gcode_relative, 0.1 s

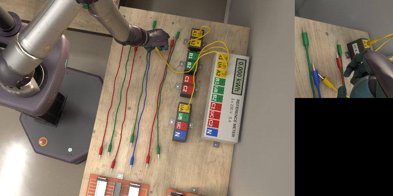R 424 295 49, 19 -19 -96, 69 72 -1, 10, tips 17 29 106, 18 65 108, 7 43 74, -10 40 66, -21 39 60. Base. Camera 540 -175 1435, -7 19 -98, 96 28 -2

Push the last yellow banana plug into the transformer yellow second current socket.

G4 P0
